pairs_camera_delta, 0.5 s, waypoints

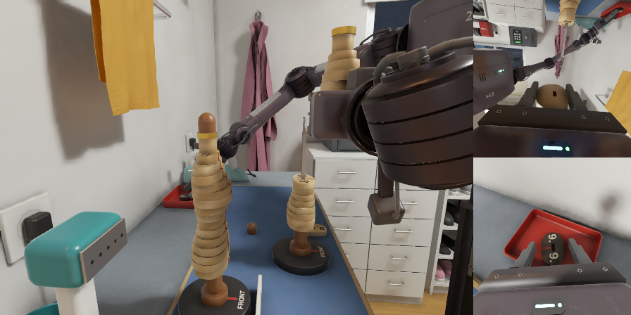R -169 122 951, -63 76 -12, -39 -18 90, 67. L 145 -66 367, 11 -21 97, -99 0 11, 55. Base. Camera 350, -2 -98 -21

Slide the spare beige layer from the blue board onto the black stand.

R: position x=+38 y=-61 z=-50 rotation rx=+2.2 ry=-6.8 rz=-0.3 | L: position x=+1 y=+0 z=+0 rotation rx=+0.1 ry=+0.1 rz=+0.0 grip=-10 | base forward=+0 left=+0 turn_left=+0.0
